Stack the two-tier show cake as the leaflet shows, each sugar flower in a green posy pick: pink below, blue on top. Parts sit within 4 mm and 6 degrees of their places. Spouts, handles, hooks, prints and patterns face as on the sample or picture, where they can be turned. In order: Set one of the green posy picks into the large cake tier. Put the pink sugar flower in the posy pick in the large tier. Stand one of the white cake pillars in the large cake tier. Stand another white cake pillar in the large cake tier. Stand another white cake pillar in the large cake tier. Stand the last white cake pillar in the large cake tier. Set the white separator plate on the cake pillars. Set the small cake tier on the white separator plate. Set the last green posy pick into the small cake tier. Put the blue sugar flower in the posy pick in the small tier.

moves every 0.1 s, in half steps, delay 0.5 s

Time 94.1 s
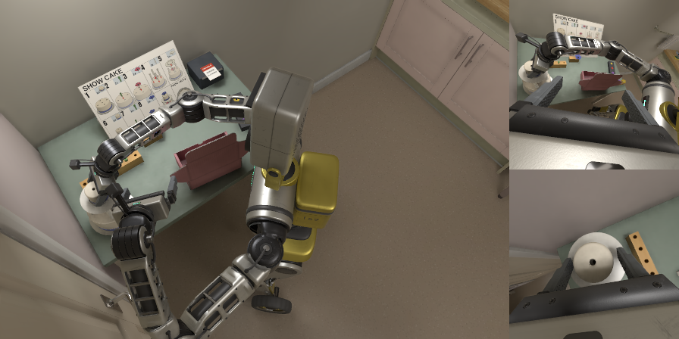C563 R372794378452585477456500590081e451758439 L437721352495557582596481519110e456746265

R491500588498502504497
R502532592498502504500
R512558586498502504497
R519570578498502504500
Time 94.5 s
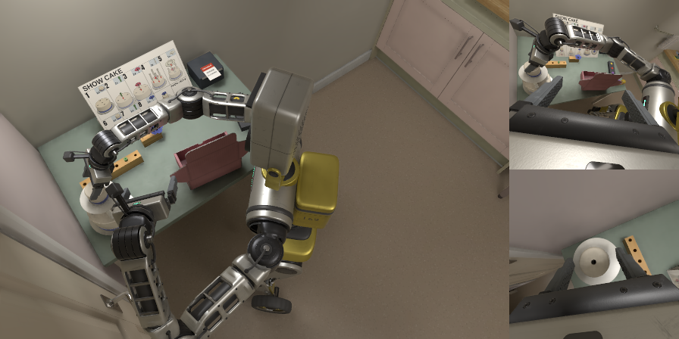C563 R371783381452585477456500590074e451752441 L437721352495557582596481519110e456746265

R523578571498502504497
R522582569498502504500
R523582567498502504497
R523580567498502504500
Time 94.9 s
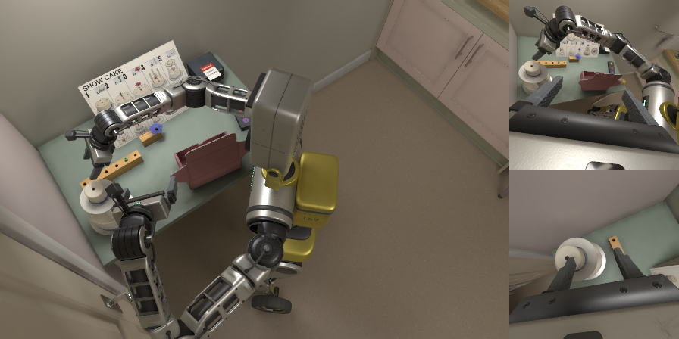C563 R370785399450583476458500591068e456757456 L437721352495557582596481519110e456746265

R520574559499502502497
R517568548499500502500
R511554531499500502497
R505538516
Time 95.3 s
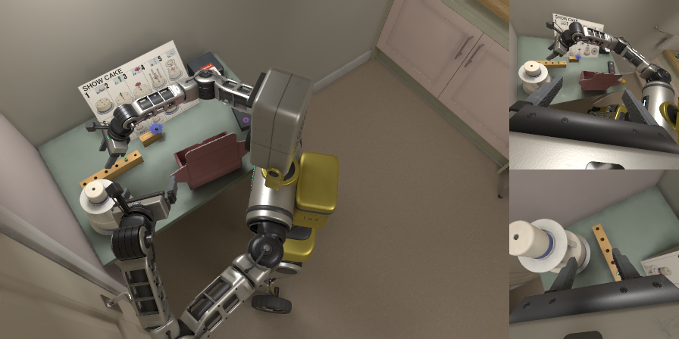C563 R375802415447581476459500591062e465768470 L437721352495557582596481519110e456746265

R502518505500500500497
hold
R500500500500500500497
hold
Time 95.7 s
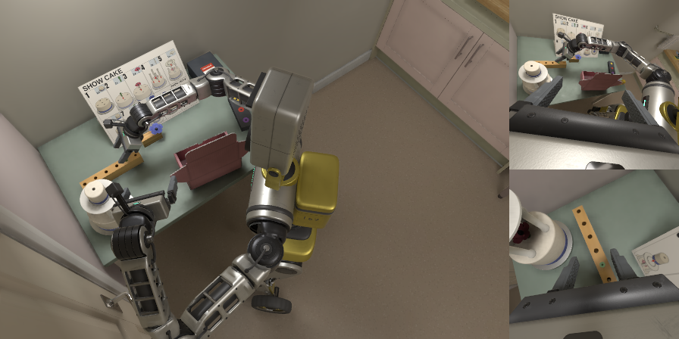C563 R379818427445580476460500591056e473774476 L437721352495557582596481519110e456746265

R498500499500500500497
hold
R500500500500500500497
hold
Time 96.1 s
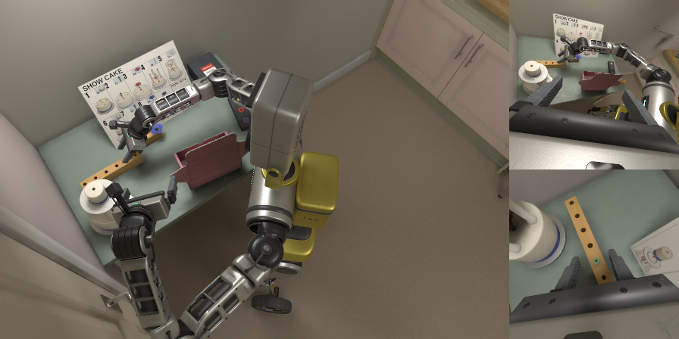C563 R380822428445580475460500591050e473775476 L437721352495557582596481519110e456746265

R500500500500500500497
hold
R500500500500500500497
hold
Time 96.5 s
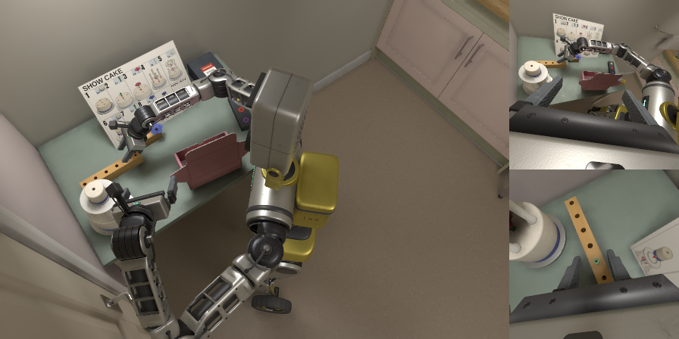C563 R380822428445580475460500591044e473775476 L437721352495557582596481519110e456746265

R500500500500500500497
hold
R500500500500500500497
hold
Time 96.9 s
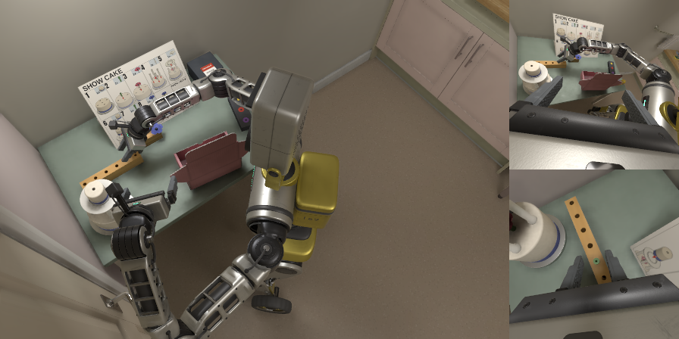C563 R380822428445580475460500591038e473775476 L437721352495557582596481519110e456746265

R500504500500500500496
R500516500
R500526500
R500530500
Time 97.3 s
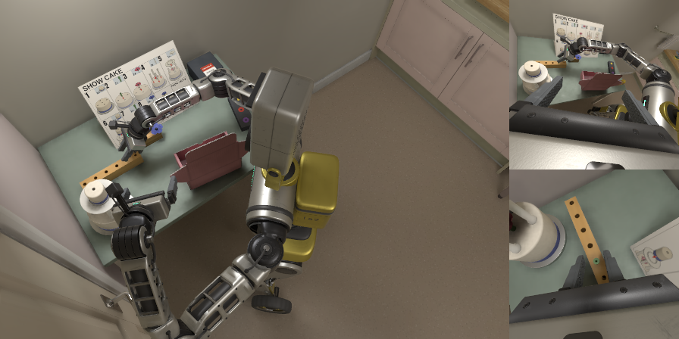C563 R380822428445580475460500591032e473775476 L437721352495557582596481519110e456746265

R500528500
R500522500
R500514500
R500506500
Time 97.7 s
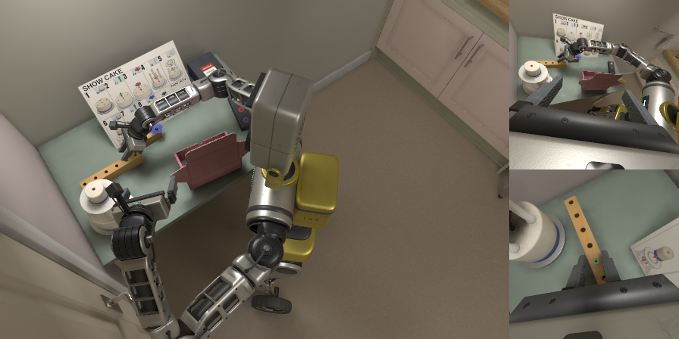C563 R380824428445580475460500591028e473776476 L438721352495557582596481519110e456746265

hold
R500500500500502500496
hold
hold
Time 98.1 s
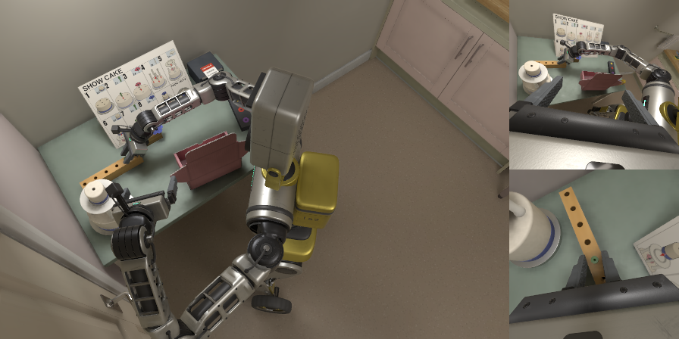C563 R380829428445580475460500591028e474778475 L437721352495557582596481519110e456746265

R501500498500500500496
hold
R500500500500500500496
hold
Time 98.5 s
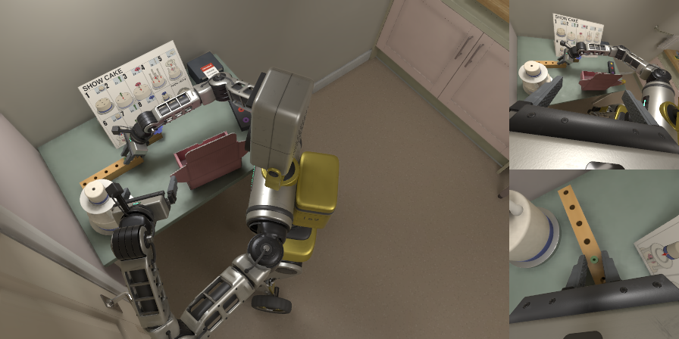C563 R380830428445580476460500592024e474779475 L437721352495557582596481519110e456746265

R500500500500500500496
hold
R500500500500500500497
hold
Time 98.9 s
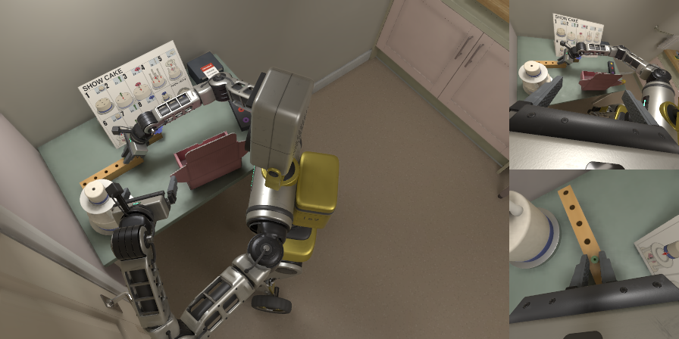C563 R380830428445580476460500592016e474779475 L437721352495557582596481519110e456746265

R500500500500500500497
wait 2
R500482500
R500464500
R500452500
R499450497
R495446488
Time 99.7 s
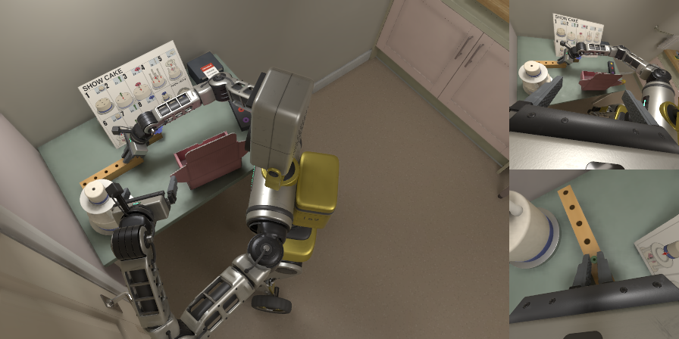C563 R380830428445580476460500592013e474779475 L437721352495557582596481519110e456746265

R490444476500498500500
R483434459
R480424448
R478418440
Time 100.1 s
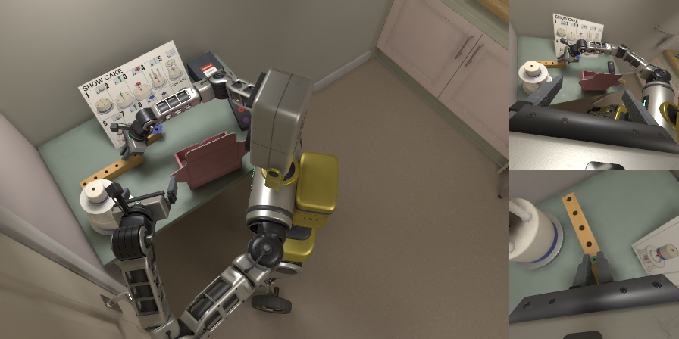C563 R380822428445580476460500592013e473775476 L438721352495557582596481519110e456746265

R476418439500498500500
R476418439
R478418440
R480420437500498500500
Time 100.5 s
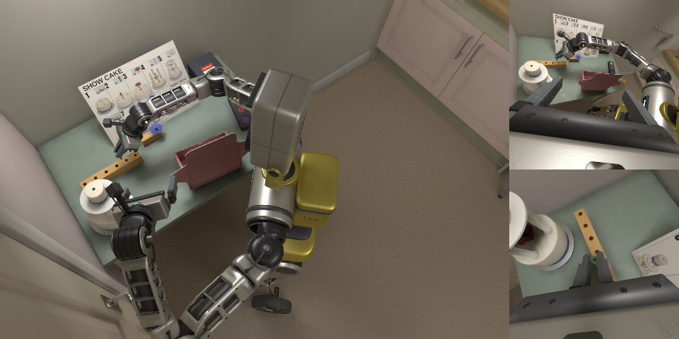C563 R377808421445580475459500591013e467769472 L437721352495557582596481519110e456746265

R480422432
R484430425
R489444419
R500472420502498501500
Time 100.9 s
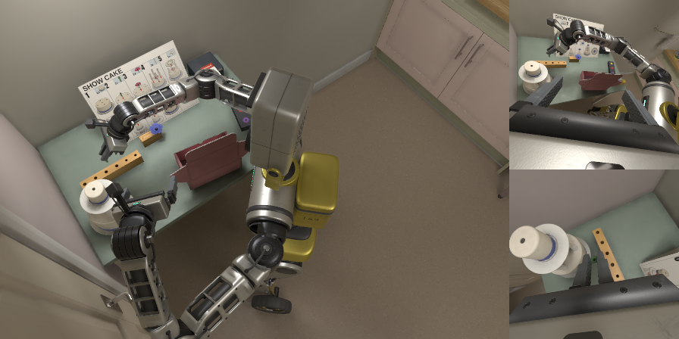C563 R372791408445580475458500591013e459760462 L437721352495557582596481519110e456746265

R507498429
R508514452
R504518475
R502512492
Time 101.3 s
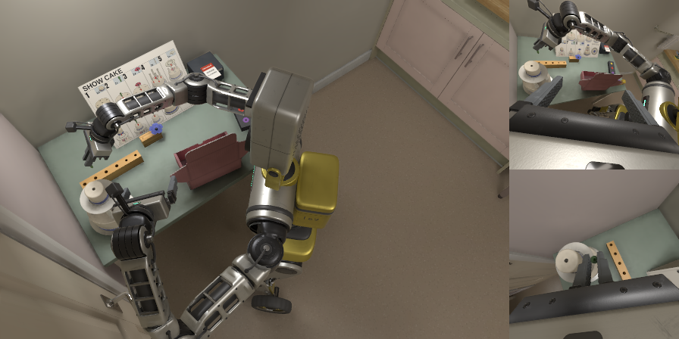C563 R368775393446580474458500591013e453751447 L437721352495557582596481519110e456746265

hold
hold
hold
hold
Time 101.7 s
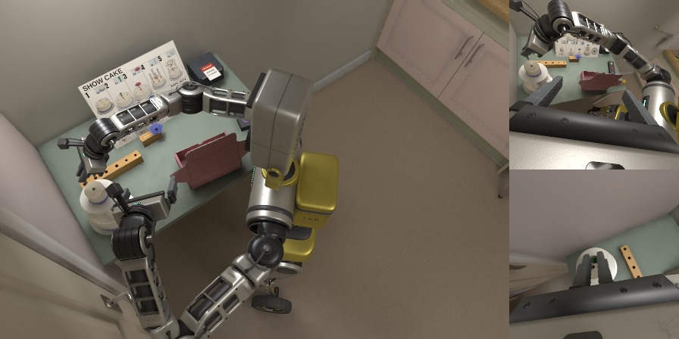C563 R369774380446580475457499590013e451750440 L437721352495557582596481519110e456746265

R500502500
hold
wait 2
R512504499
R520510497
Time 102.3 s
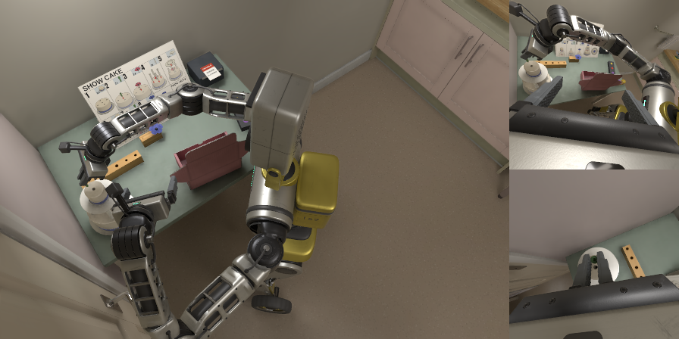C563 R369775379446580474457500590013e451751440 L437721352495557582596481519110e456746265

R517514498
R510516499
R503516499
R500516500
R500522500
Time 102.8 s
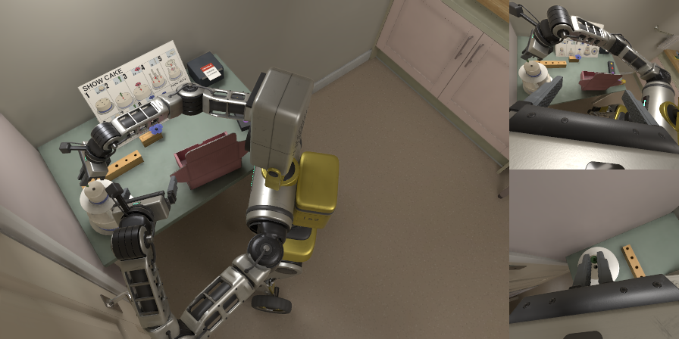C563 R371776379445580474457499590013e451752442 L437721352495557582596481519110e456746265

R500530500
R500536500
R500538500
R500532500
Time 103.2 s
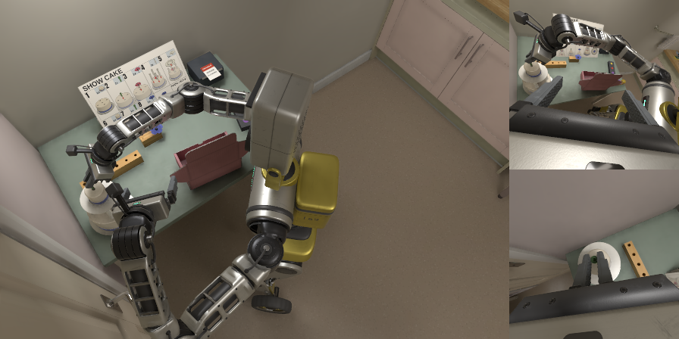C563 R373779379445580474457500590013e452754443 L437721352495557582596481519110e456746265

R500524500499500497500
R500514500
hold
hold
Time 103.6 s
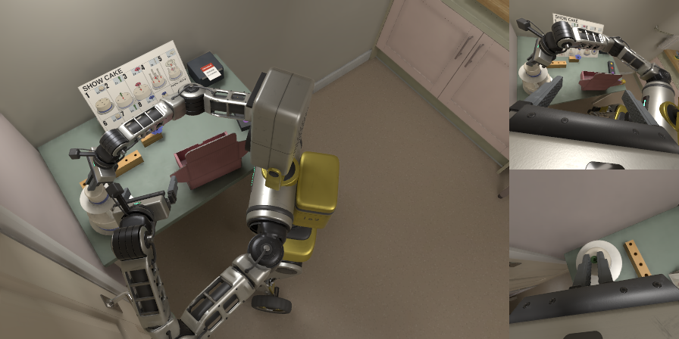C563 R373785379445580474457500590013e452757444 L438721352495557582596481519110e456746265

R500506500
R500500500501500498514
hold
R500498500
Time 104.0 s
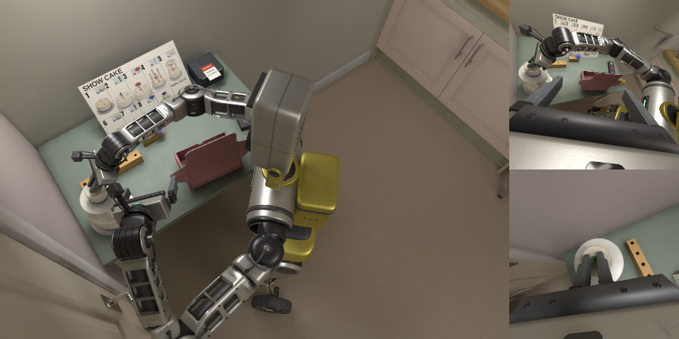C563 R373787379445579474457500590013e452758444 L438721352495557582596481519110e456746265

hold
R500496500
R499482502
R502468505500500500535
R511474526
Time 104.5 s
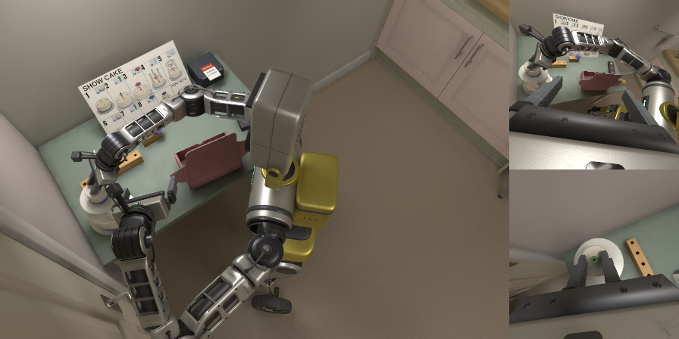C563 R373787379446580474457500590027e452758444 L437721352495557582596481519110e456746265

R520490552
R530508575
R536520588
R536528592
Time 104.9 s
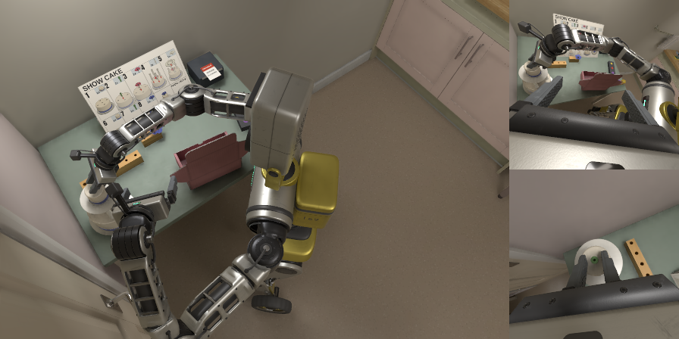C563 R373784379446580474457500590029e452756444 L437721352495557582596481519110e456746265

R536534592500502500500
R535538592501508498500
R535542592501514498500
R533544591501516498500
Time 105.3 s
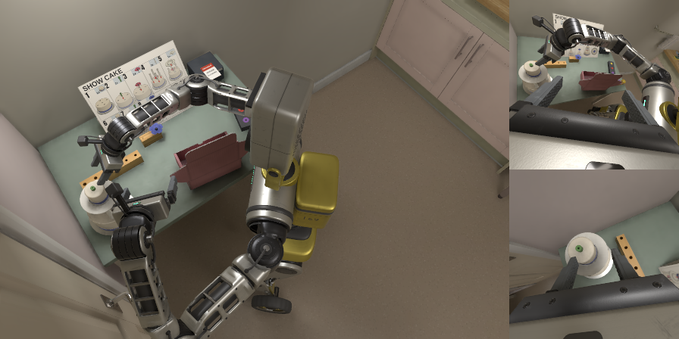C563 R379784394446580474457500590062e457758459 L437721352495557582596481519110e456746265

R533546591499514497500
R531546590499514497500
R533548591501514498500
R534546589501512498500e564500546
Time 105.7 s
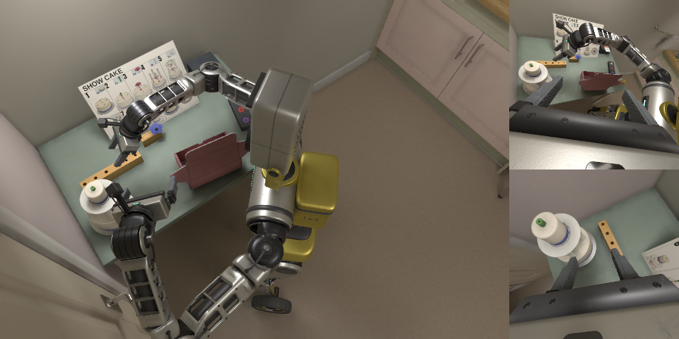C563 R387792414444580477462500593062e468763475 L437721352495557582596481519110e456746265

R534546589501512498500e564496542
R531546590501514498500e562502533
R532548588501514498500
R527546576501512498500
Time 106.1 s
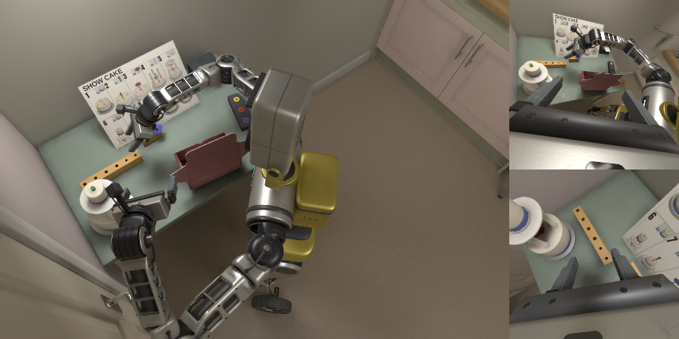C563 R394802434443581483472500596062e482767487 L437721352495557582596481519110e456746265

R522542560501510498500
R514536537
R507528520
hold
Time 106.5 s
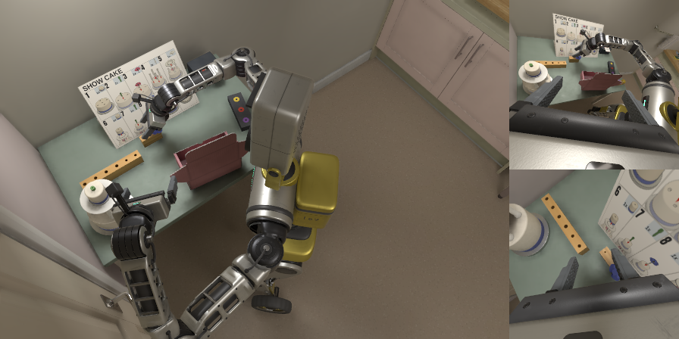C563 R401812453443581489482500598062e495767494 L437721352495557582596481519110e456746265

R499504502
hold
hold
hold
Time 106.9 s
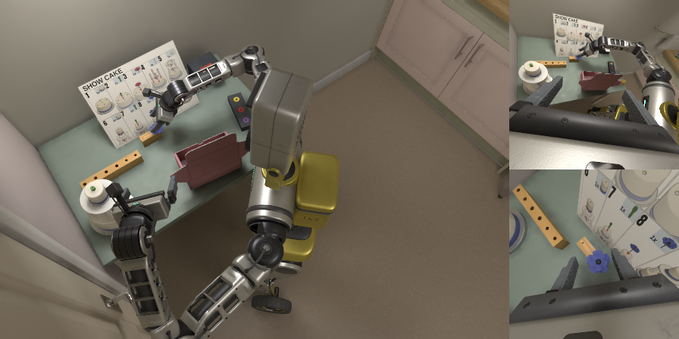C563 R405820462443582492486500599062e501768496 L438721352495557582596481519110e456746265

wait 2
R501514498
R501528498
R500534500
R498530499
R500526500
R500518500
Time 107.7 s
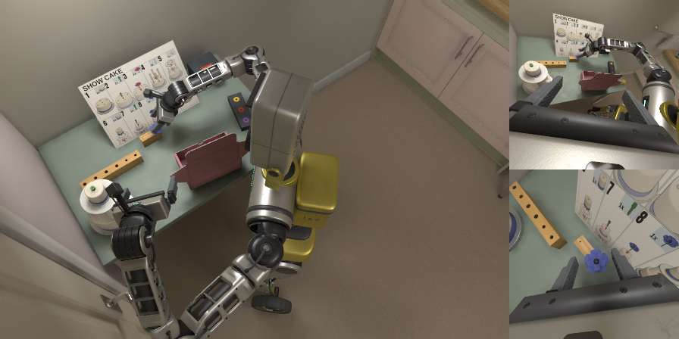C563 R404821462443582492486500599062e501768496 L437721352495557582596481519110e456746265

R500508500500502500500
hold
hold
hold
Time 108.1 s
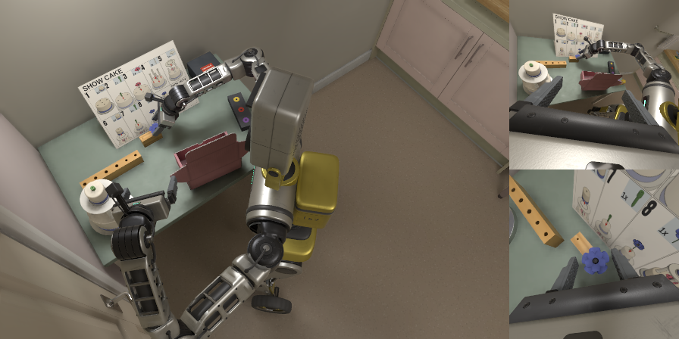C563 R404828462443582492486500599062e501771496 L437721352495557582596481519110e456746265

R500500500500500500497
hold
hold
R500500500500500500497
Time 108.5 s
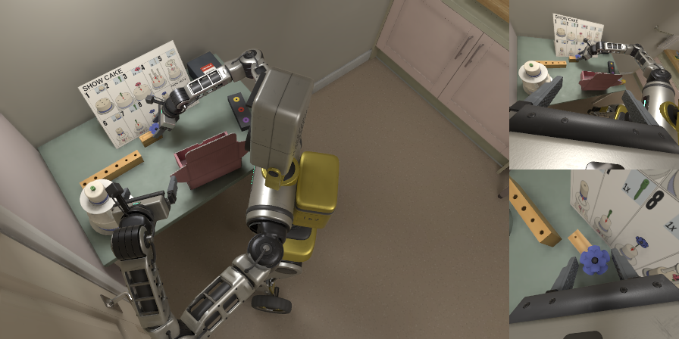C563 R404829462443582493487500599062e500771495 L437721352495557582596481519110e456746265

hold
R500500500500500500497
hold
R500500500500500500497
hold
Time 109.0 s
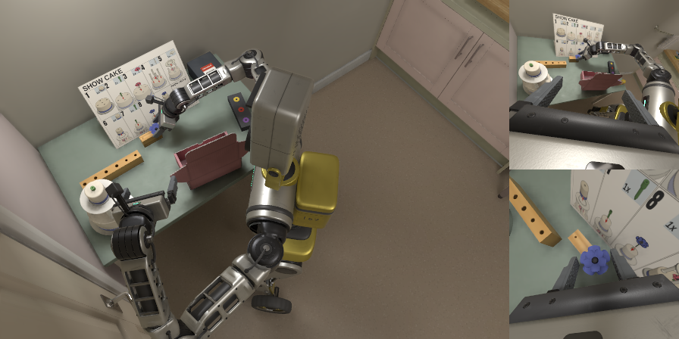C563 R404829462443582493487500599056e500771495 L437721352495557582596481519110e456746265

hold
hold
hold
R500480500
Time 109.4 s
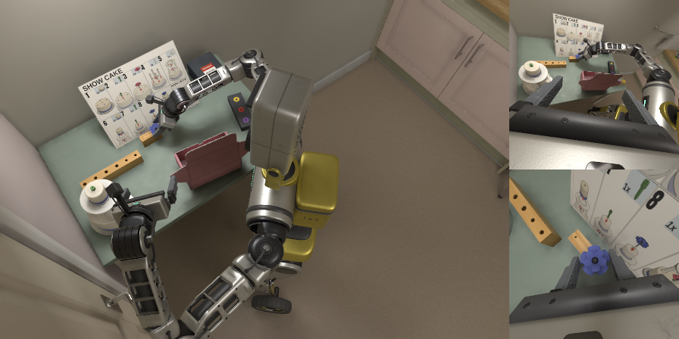C563 R404829462443582493487500599050e500771495 L437721352495557582596481519110e456746265

R500462500
R499450497500498500500
R497448489500496500500
R490446465500488500500
R481446439500478500500
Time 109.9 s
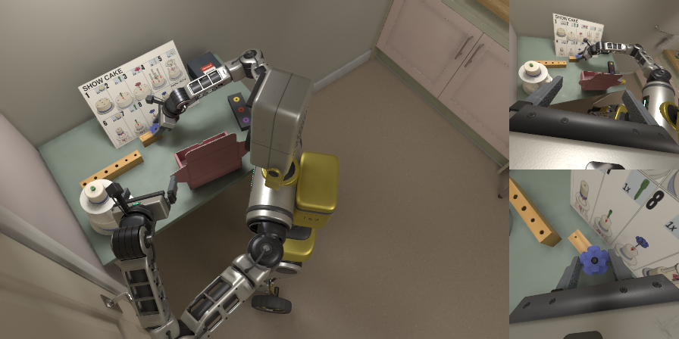C563 R404828462443582493487500599050e501771495 L437721352495557582596481519110e456746265

R476444419500472500500e452488483
R476442410500468500500
R475440407500466500500
R474440406500468500500
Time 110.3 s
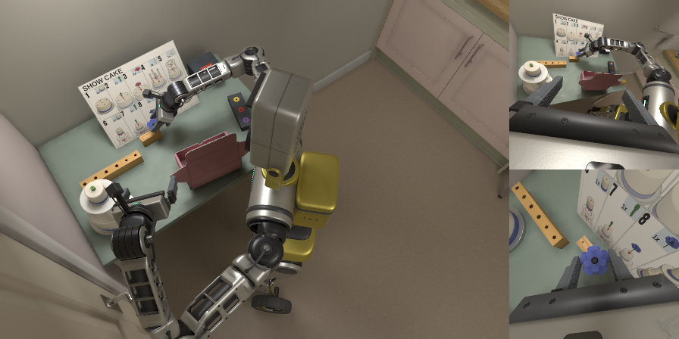C563 R404817459443582490483500599050e499768496 L438721352495557582596481519110e456746265

R474440406500468500500
R475440407500466500500
R476440410500466500500
R476440410500466500500
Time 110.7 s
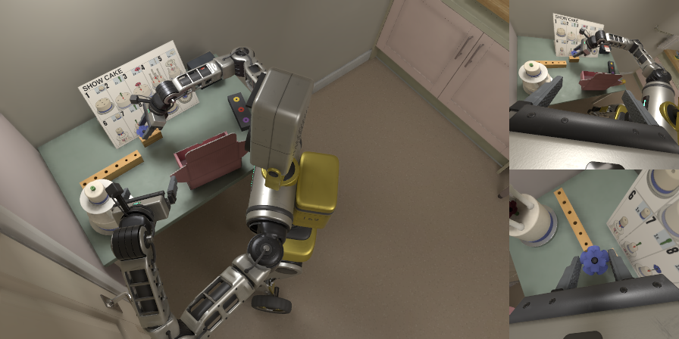C563 R398804440447582477461500592050e488766491 L437721352495557582596481519110e456746265

R477442408498468499500
R479442409498472499500
R478442411500484500500
R478444411
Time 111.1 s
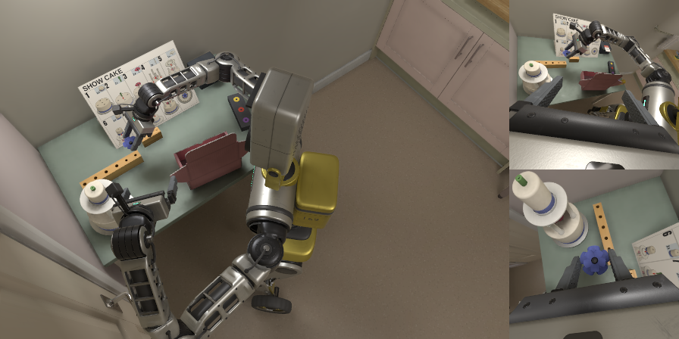C563 R393791420454582465439500579050e474762481 L437721352495557582596481519110e456746265

R481452417499500502500
R485462428
R488480450
R491498470
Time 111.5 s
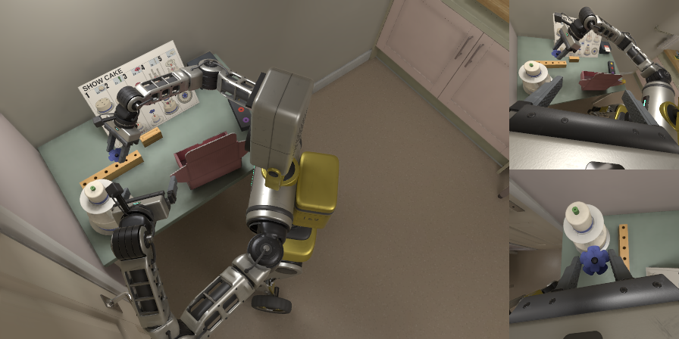C563 R388778400463582457425501566050e462756467 L437721352495557582596481519110e456746265

R496504486
R499502497500500500500
hold
hold
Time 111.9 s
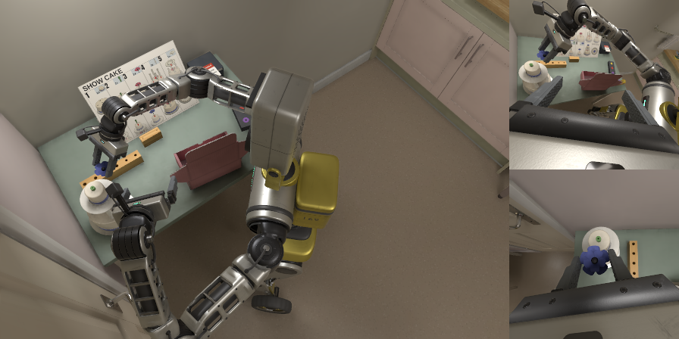C563 R384770385463582456425500566050e455750454 L438721352495557582596481519110e456746265

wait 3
R484506491
R466510484
R453512477
R452512479
R469514486
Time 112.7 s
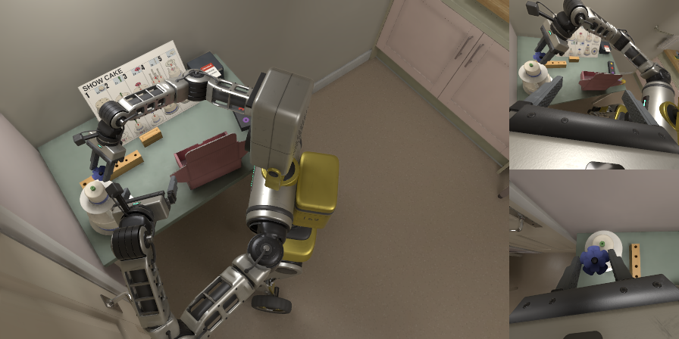C563 R384771383462582456425500566050e455750453 L437721352495557582596481519110e456746265

R483516493
R494516499
R498518499
R500518500
